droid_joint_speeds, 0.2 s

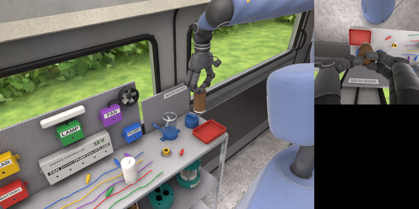R joints 161 34 -117 121 -76 56 79, 507 -154 249, 1 1 -100, -1 100 1, 3, tips 0 -17 158, 15 8 160, -15 9 160. Torso joints 356. Camera -15 420 676, 70 -47 -54, -59 -80 -7

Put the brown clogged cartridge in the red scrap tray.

[0.05, 0.34, -0.02, 0.41, 0.01, -0.11, 0.10, 1.00, 0.000, 0.000, 0.000, 0.000, 0.000, 0.000, 0.000, 0.000, 0.000, 0.001]
